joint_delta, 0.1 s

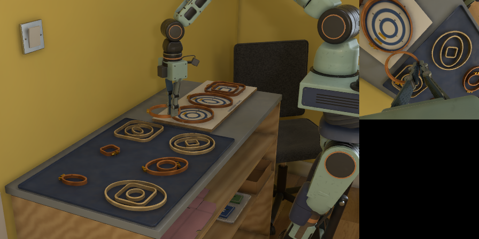R joints 13 53 36 97 -43 44 -15, 535 119 87, 0 0 -100, -86 50 0, 6. Torso joints 433. Base. Camera -182 1519 693, 41 -83 -38, -90 -44 0

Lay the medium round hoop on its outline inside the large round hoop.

R526474476538519470557495 B500500500
